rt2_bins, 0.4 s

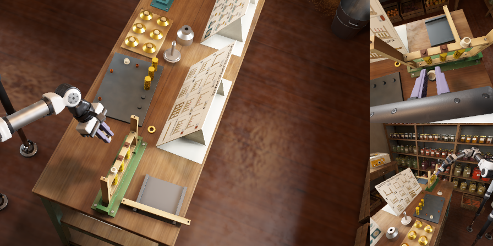R 725 -30 994, 57 -1 -82, -1 -100 1, 18. Base. Camera 1050 -661 2404, -6 49 -87, 94 32 12

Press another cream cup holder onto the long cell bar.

0 146 103 139 128 128 128 233 128 128 128
